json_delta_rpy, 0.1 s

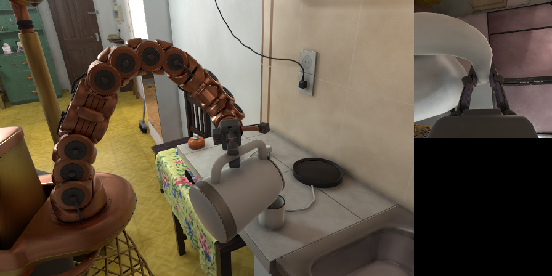R 525 -166 1160, -4 -100 -5, -8 -5 100, 21. Camera 462 -745 1489, 1 90 -43, 100 -4 -6

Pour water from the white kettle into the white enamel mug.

{"arm": {"grip": 0.00}}
